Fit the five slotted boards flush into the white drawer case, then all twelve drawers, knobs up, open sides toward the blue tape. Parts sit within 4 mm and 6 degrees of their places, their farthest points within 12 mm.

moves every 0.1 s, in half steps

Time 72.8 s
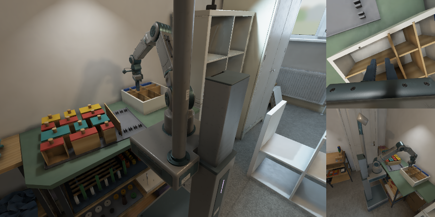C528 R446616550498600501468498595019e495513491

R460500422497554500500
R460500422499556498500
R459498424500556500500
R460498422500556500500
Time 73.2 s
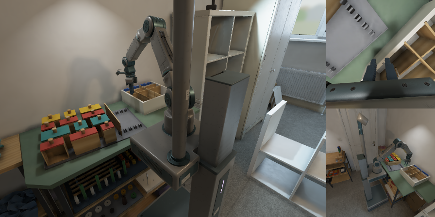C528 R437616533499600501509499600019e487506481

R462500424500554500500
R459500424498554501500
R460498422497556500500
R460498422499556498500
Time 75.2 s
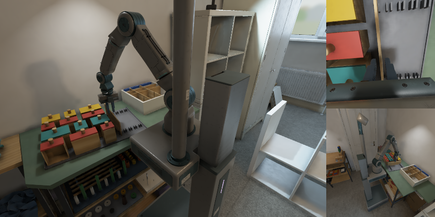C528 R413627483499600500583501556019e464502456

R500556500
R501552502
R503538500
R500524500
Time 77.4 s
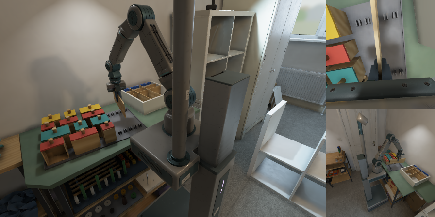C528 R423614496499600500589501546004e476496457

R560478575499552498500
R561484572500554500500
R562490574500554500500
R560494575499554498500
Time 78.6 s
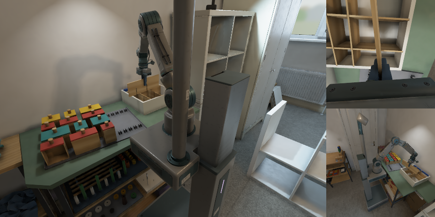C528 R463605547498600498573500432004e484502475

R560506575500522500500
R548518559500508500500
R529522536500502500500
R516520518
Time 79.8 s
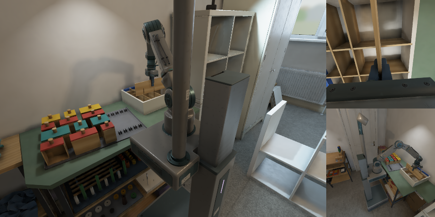C528 R474613561497600498565500424004e486511486

R503514500
R504508502
R502510503
R498516501502500499500
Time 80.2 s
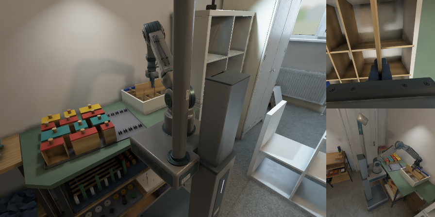C528 R475615561497600498565500424004e486513487

R499528498502500499500
R498540497
R498542497
R498538497
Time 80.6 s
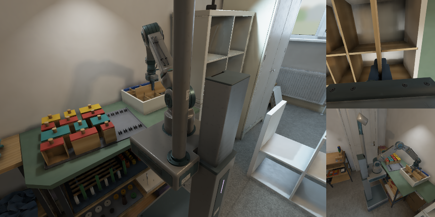C528 R474622561499600500565501424004e484515489

R498530497
R498524497
R498516497
R499510498
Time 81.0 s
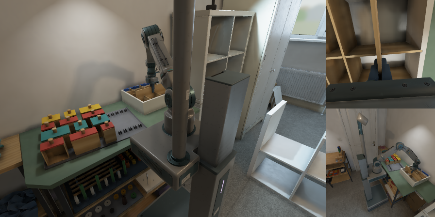C528 R474626561499600500565501424004e483517490

hold
R500504500
R500506500
hold
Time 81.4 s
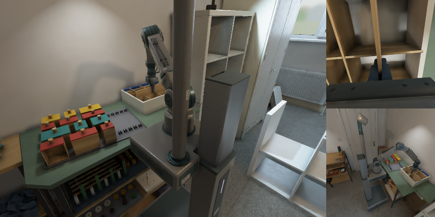C528 R474626561499600500565501424004e483517490

R499510498498498501500
R499512498500498500500
hold
R499508498
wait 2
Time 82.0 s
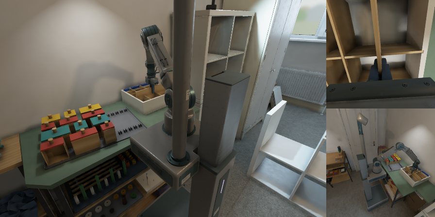C528 R474627561500600501565501424004e483517490

R498502497498500501500
R495498496
R494496495
hold
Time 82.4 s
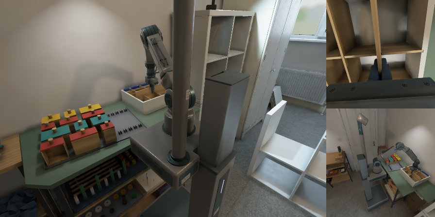C528 R474627561500600501565501424004e482517490

R498498497
R498502497
R499504498
R499506498
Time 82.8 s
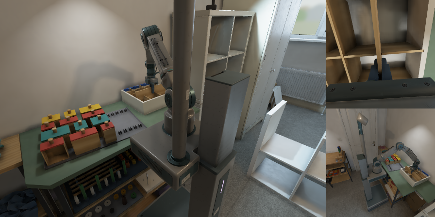C528 R474627561499600500565501424004e483517490

R500506500498500501500
hold
hold
R499502498
hold
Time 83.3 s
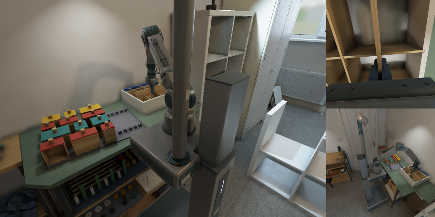C528 R474628561498600500565501424004e483517490

R499506498498498501500
R499508498497498502500
R500508500
R501508502
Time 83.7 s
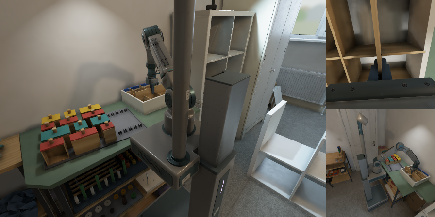C528 R474628561497600500565502424004e484517491

R501512502499500498500
R500516500
R502514499499500498500
hold
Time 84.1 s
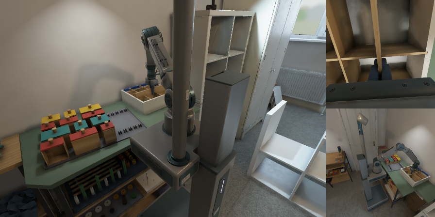C528 R474630561499600500565501424004e483519491

R500504500
hold
R500504500
R500516500
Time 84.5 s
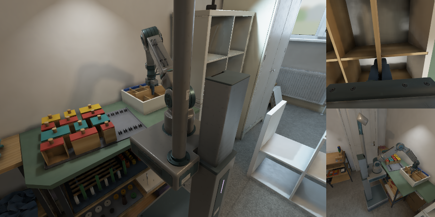C528 R474631561499600501565501424004e482519491

R500530500
R501538502
R502538499
R502534499
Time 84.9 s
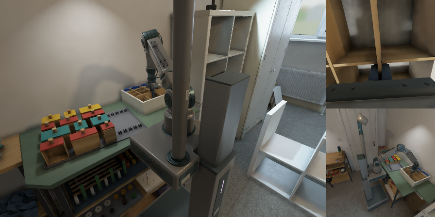C528 R474637561498600500565501424004e482522494

R501528502
R500518500500500497500
hold
hold
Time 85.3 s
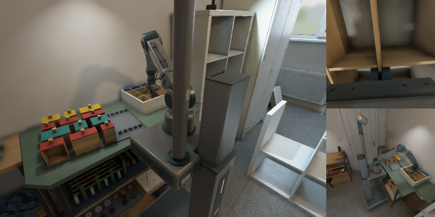C528 R474639561499600500565501424004e482524495

R501506502500500500515
R501504502
hold
hold
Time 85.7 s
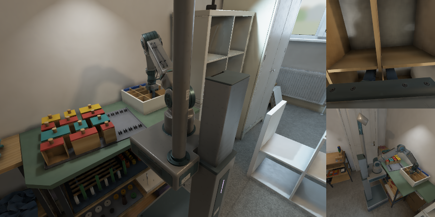C528 R474640561499600500565501424019e482524495

hold
hold
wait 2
R500484500
R500464500
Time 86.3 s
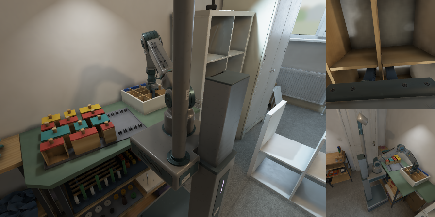C528 R474638561499600500565501424019e482523495

R500436500
R496418498500500500522
R479412488
R457418472
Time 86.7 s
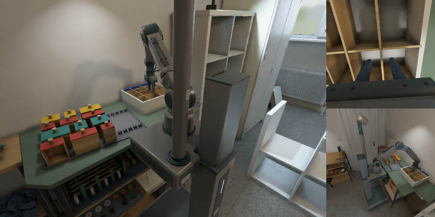C528 R471621559499600500565501424041e483515488

R431432457499502498500
R413446445
R401464439500502500500
R397476437500504500500
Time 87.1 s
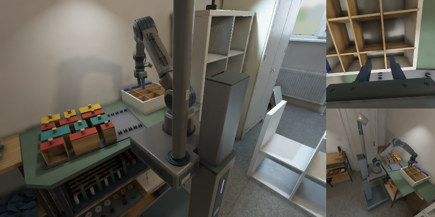C528 R452610547499600500564501423041e476507477

R397486437500506500500
R394494437e466496463
R394498437498504501500
R395500435498506501500
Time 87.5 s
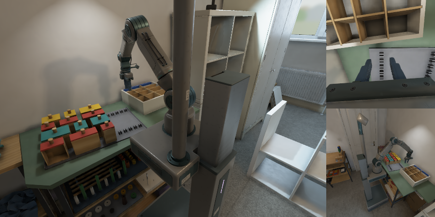C528 R430609533499600500561500421041e468506468

R394500434500506500500
R394500434500504500500
R395500435500504500500
R395500435500506500500
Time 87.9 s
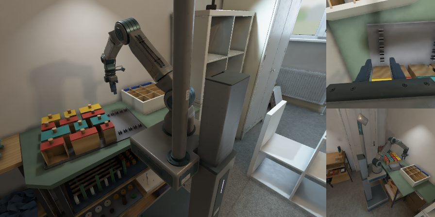C528 R408609518500600500558500418041e459509460

R394502434
R394502434500504500500
R397502437
R405506441498502501500
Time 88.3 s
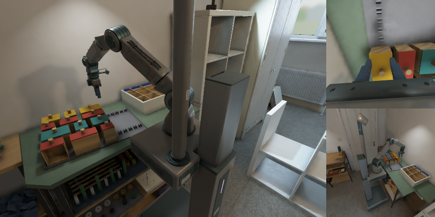C528 R385609504500600499555499417041e448516453

R420516449
R440524462
R463526477501500502500
R483524490
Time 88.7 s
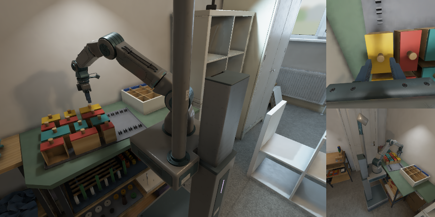C528 R374614497500600499555499416041e441523451

R496514498
R500504500
hold
hold
hold
